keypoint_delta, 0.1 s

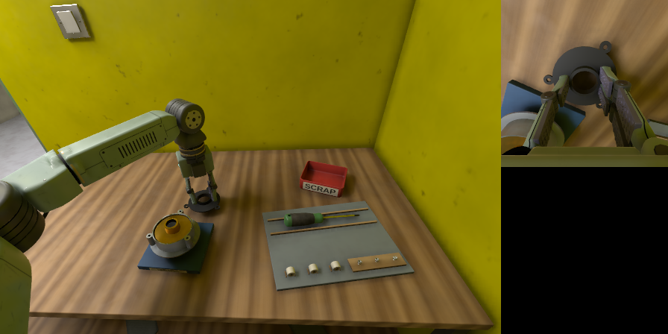R -165 464 515, 0 100 0, 92 1 39, 42. Base. Camera 511, -3 58 81, 100 6 0

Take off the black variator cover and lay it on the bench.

R500519500508500505492499498 B500500500
